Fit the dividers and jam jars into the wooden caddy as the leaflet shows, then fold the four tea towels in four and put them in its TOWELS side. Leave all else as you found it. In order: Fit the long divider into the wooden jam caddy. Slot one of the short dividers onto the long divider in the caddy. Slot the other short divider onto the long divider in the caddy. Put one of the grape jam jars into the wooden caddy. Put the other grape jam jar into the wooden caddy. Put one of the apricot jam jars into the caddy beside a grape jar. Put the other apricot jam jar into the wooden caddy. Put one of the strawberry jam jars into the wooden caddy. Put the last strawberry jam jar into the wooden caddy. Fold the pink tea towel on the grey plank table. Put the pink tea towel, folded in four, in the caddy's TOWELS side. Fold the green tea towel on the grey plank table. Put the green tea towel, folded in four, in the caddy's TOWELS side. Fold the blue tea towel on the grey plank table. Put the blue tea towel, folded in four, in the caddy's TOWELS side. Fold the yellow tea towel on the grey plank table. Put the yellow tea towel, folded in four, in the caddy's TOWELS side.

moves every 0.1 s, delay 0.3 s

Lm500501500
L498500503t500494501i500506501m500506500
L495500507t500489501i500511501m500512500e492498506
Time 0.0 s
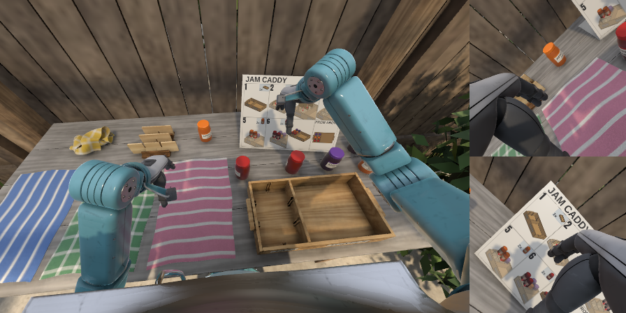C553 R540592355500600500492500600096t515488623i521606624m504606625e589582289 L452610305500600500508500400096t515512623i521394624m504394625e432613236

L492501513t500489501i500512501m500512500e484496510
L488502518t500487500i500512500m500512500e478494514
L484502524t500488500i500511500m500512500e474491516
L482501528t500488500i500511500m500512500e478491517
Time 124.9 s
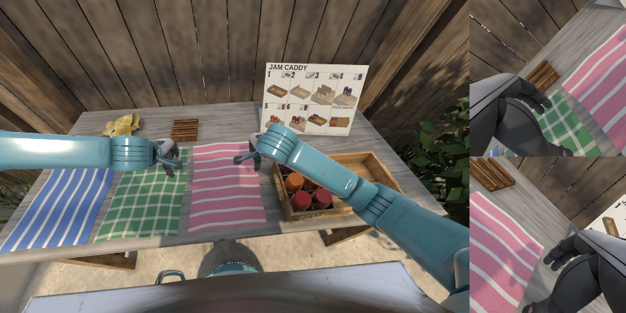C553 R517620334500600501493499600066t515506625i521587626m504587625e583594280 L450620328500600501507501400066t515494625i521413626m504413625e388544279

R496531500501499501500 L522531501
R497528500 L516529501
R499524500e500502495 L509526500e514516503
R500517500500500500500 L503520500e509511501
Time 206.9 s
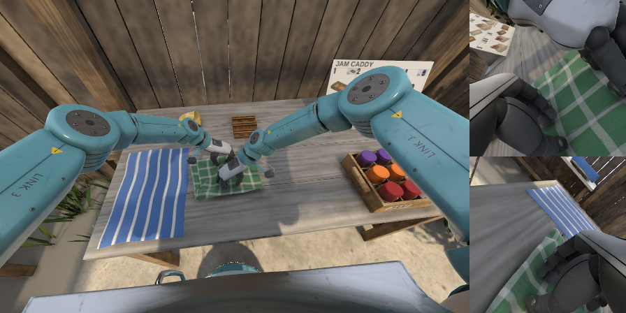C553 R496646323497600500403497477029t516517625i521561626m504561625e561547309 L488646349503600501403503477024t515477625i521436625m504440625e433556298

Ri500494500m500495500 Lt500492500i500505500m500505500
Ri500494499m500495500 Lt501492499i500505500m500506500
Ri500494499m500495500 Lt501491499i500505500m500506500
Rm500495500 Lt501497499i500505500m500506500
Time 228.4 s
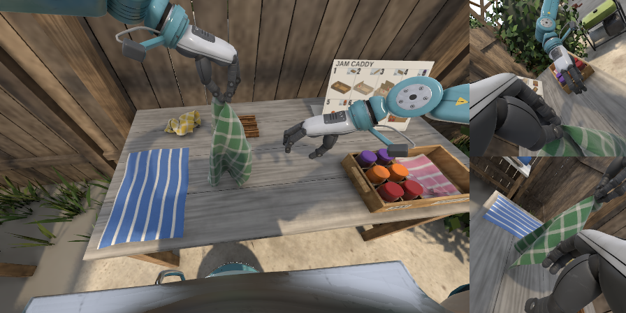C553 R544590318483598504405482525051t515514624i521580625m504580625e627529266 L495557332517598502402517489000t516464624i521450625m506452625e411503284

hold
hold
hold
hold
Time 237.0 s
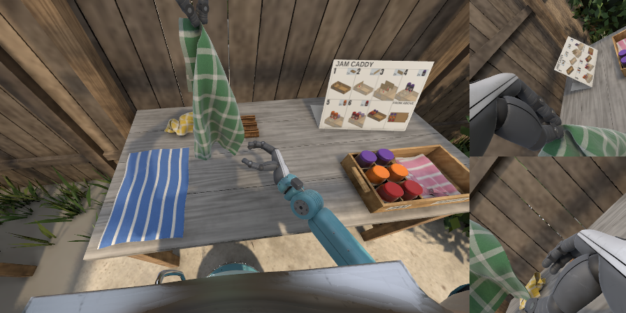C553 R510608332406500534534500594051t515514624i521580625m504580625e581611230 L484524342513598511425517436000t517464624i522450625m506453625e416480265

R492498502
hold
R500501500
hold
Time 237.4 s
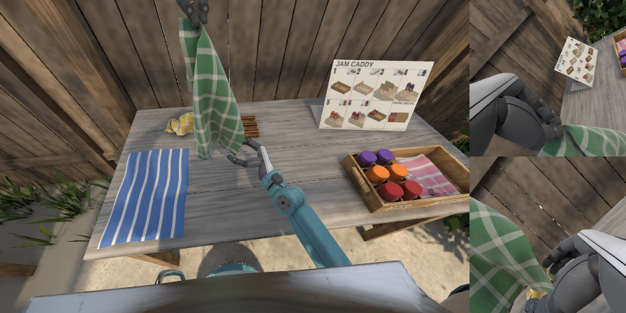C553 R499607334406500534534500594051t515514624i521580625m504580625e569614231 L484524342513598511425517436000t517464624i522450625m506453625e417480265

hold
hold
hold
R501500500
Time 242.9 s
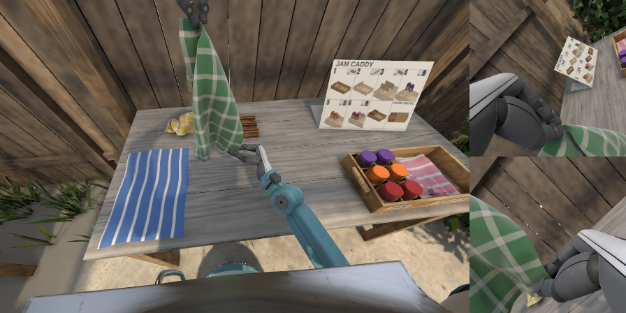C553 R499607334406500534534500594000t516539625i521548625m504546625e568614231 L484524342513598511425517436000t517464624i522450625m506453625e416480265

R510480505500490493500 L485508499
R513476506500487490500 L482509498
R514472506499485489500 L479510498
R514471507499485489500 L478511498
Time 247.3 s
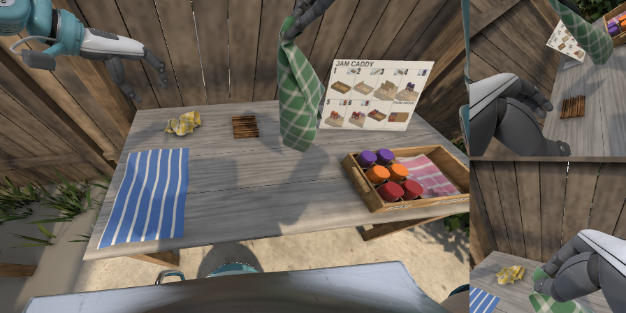C553 R527530344436577494490500600000t516541624i522550626m504546625e604546294 L450557339513598511425517436050t515486624i521420625m504421625e389496261

hold
hold
hold
hold
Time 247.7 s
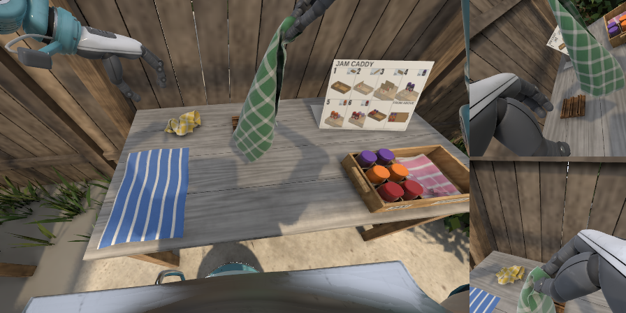C553 R527530344436577494490500600000t516541624i522550626m504546625e604546294 L449557339513598511425517436050t515486624i521420625m504421625e389496260

hold
hold
hold
hold
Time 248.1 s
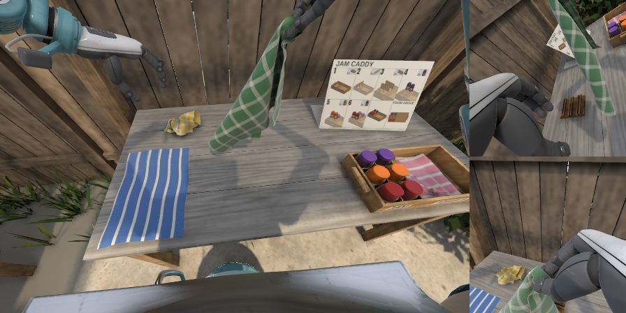C553 R527530344436577494490500600000t516541624i522550626m504546625e604546294 L449557339513598511425517436050t515486624i521420625m504421625e389496260

hold
hold
hold
hold
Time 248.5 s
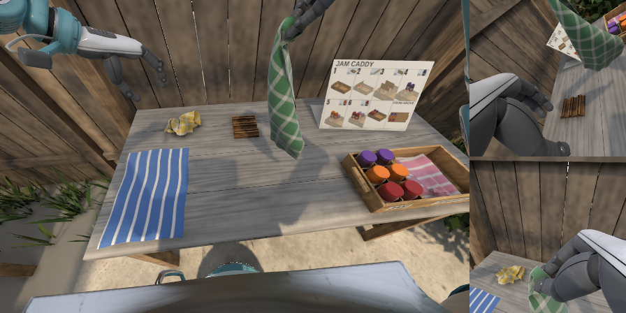C553 R527530344436577494490500600000t516541624i522550626m504546625e604546294 L449557339513598511425517436050t515486624i521420625m504421625e389496260

hold
hold
hold
hold
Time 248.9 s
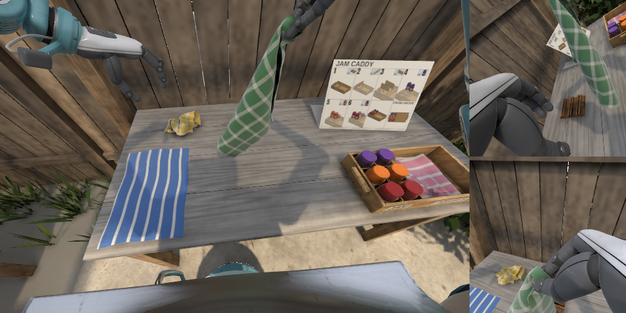C553 R527530344436577494490500600000t516541624i522550626m504546625e604546294 L449557339513598511425517436050t515486624i521420625m504421625e389496260

hold
hold
hold
hold
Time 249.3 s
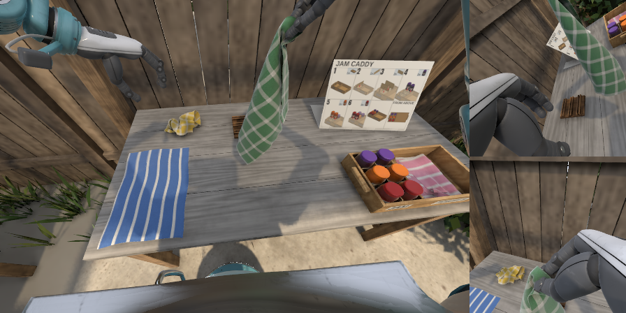C553 R527530344436577494490500600000t516541624i522550626m504546625e604546294 L449557339513598511425517436050t515486624i521420625m504421625e389496260

hold
hold
hold
hold
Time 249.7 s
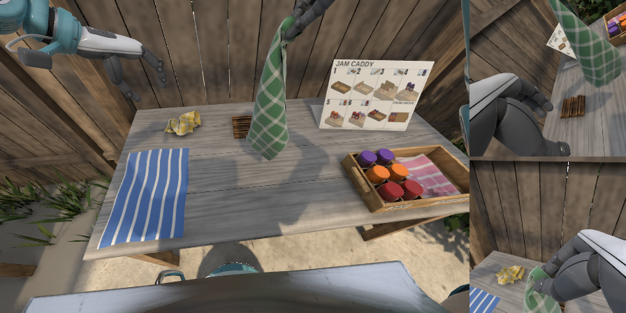C553 R527530344436577494490500600000t516541624i522550626m504546625e604546294 L449557339513598511425517436050t515486624i521420625m504421625e389496260

L502501500
L505502500500501499500e498505503
L509504500500502498500
L513506501500503497500
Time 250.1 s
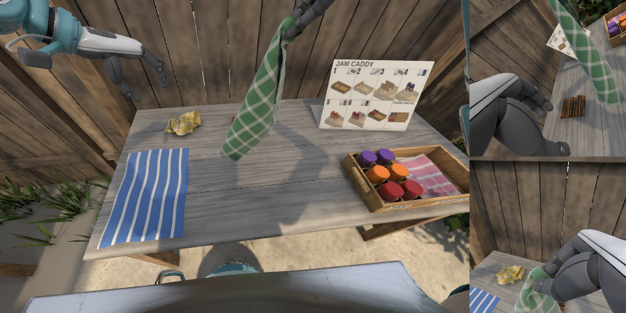C553 R527530344436577494490500600000t516541624i522550626m504546625e604546294 L449557339513598511425517436050t515486624i521420625m504421625e389496260

L518508500501503496500
L522509500501504495500
L525510499500505494500
L528512499500505493500
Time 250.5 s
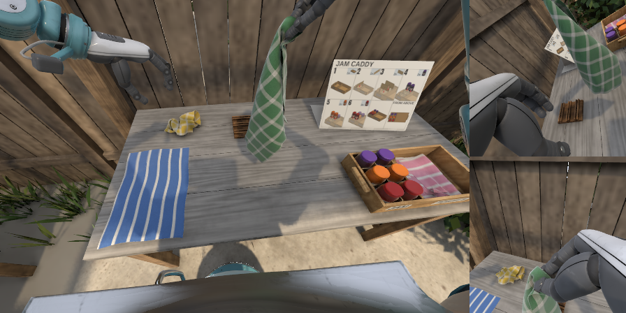C553 R527530344436577494490500600000t516541624i522550626m504546625e604546294 L454559339517598511424520439050t515486624i521420625m504421625e389498262

L531512499501505492500
L533512498501505490500
L535512496500505489500
L536512495500504488500
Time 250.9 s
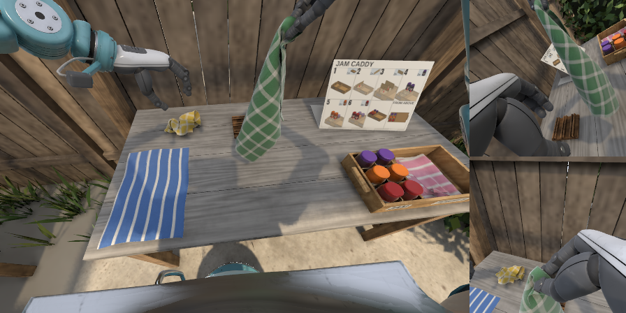C553 R527530344436577494490500600000t516541624i522550626m504546625e604545294 L465563339526596510422527444051t515486624i521420625m504421625e390503268

L537510495500503487500
L536509495500502485500
L535507495500501484500
L532506496499500483500
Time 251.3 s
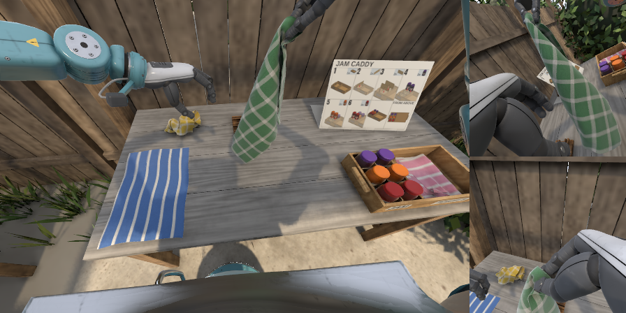C553 R527530344436577494490500600000t516541624i522550626m504546625e604545294 L481568337541591508424539449051t515486624i521420625m504421625e391513275

L530505497498498483500
L527504498498496483500
L523503499497494483500
L519504500495493483500
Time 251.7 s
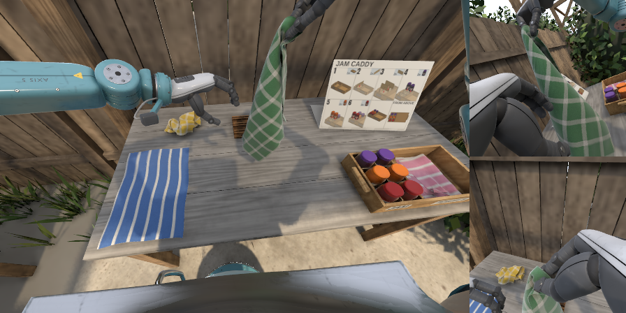C553 R527530344436577494490500600000t516541624i522550626m504546625e604545294 L495571335561579506434555449051t515486624i521420625m504421625e392528282

L516505500494493483500
L515506499493493484500
L514508497491494485500
L513509495490495485500e514553487
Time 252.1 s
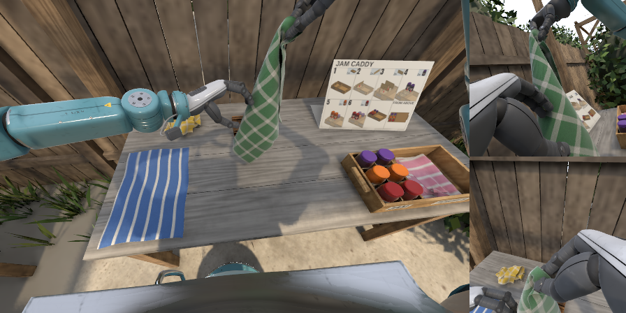C553 R527530344436577494490500600000t516541624i522550626m504546625e604546294 L505571335577563508453565441051t515486624i521420625m504421625e394547284

L512509494489496484500
L509509494489496483500
L506510496488496483500
L502511498488495484500e521547471
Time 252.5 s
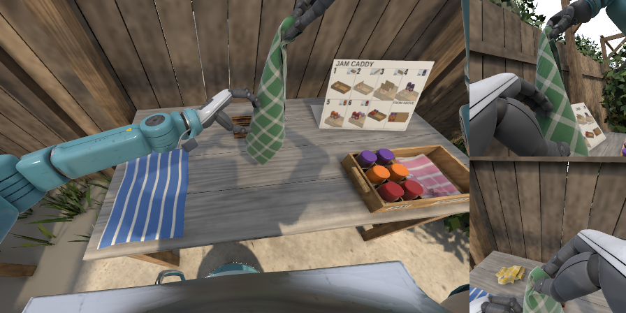C553 R527530344436577494490500600000t516541624i522550626m504546625e604545294 L511574334588546508472565429051t515486624i521420625m504421625e398568280

L497513500488494484500
L492516501488493485500
L487519502488491486500
L483521503488490487500
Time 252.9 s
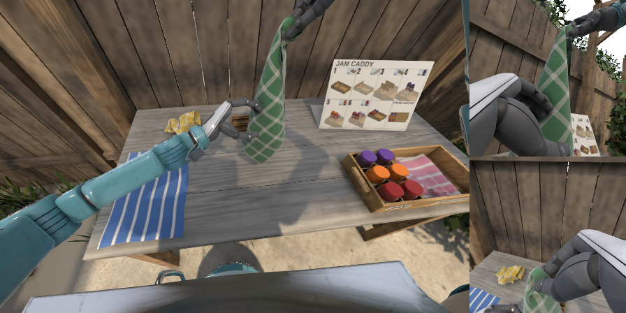C553 R527530344436577494490500600000t516541624i522550626m504546625e604546294 L514577332596526508492555417051t515486624i521420625m504421625e406588271

L480524503488489488500
L478527503488489489500
L476529501489489490500
L475530500489489492500
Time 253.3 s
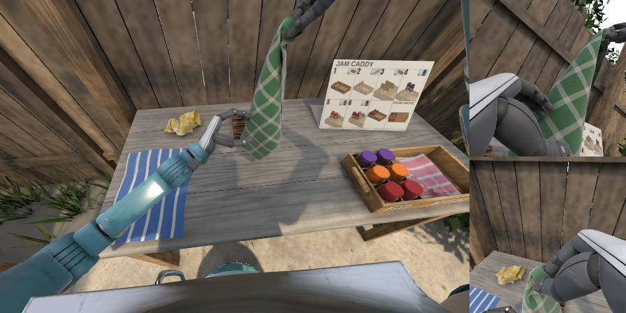C553 R527530344436577494490500600000t516541624i522550626m504546625e604546294 L508584334598508517512540409051t515486624i521420625m504421625e413602256

L476531498489489494500
L476530496490490494500
L477529495491491495500
L479527494492491496500
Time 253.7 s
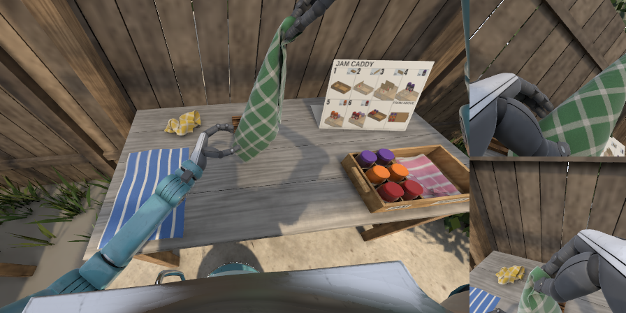C553 R527530344436577494490500600000t516541624i522550626m504546625e604546294 L497596335595500532531522407051t515486624i521420625m504421625e420610240

L481524493493492497500
L484521493494493498500
L487517494495495499500
L490513496496496499500
